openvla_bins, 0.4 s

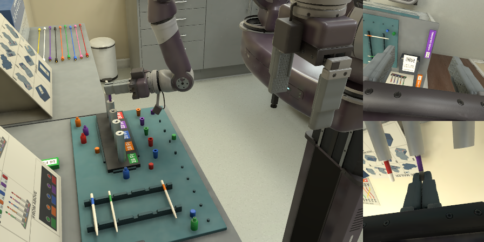R -216 -98 1054, -99 12 10, -2 54 -84, 6. L 163 -29 492, -1 85 53, 30 51 -81, 94. Base. Camera 644, 1 -84 -54

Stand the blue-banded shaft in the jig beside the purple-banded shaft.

128 127 128 127 129 127 65 128 128 128 128 128 128 255 128 128 128
